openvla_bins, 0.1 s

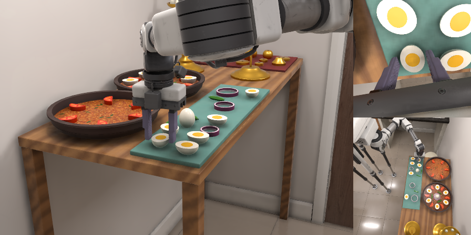R -37 41 968, 1 94 34, 93 11 -34, 48. Base. Camera 411, -2 -94 -35

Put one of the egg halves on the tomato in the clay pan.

128 128 128 128 128 128 105 128 128 128
